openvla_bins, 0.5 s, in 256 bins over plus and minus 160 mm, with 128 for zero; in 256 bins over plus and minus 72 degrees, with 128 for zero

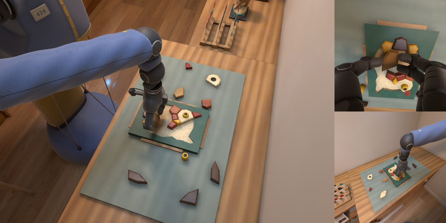R -49 26 985, -2 56 83, 28 -80 54, 33, tips 0 -29 159, 15 27 160, -15 27 160. Base. Camera 893, 0 -56 -83

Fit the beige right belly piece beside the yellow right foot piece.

130 128 131 128 130 130 32 128 128 128 128 128 128 128 128 128 128 128 128
